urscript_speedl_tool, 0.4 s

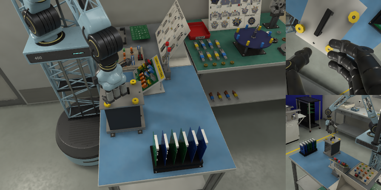R -154 637 572, -10 99 12, 61 15 -77, 40, tips 0 -68 176, 30 -2 168, 0 -5 169, -30 -2 169. Base. Camera 928, -3 75 66, 100 4 0

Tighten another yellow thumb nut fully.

speedl(in_tool([0.197, -0.045, 0.003, 0.01, -0.25, -1.60]), a=5)
rq_move(188)
set_thumb([0.000, 0.000, 0.000])
set_index([0.000, 0.000, 0.000])
set_middle([0.000, 0.000, 0.000])
set_ring([0.000, 0.000, 0.000])
set_base([0.000, 0.000, 0.000])
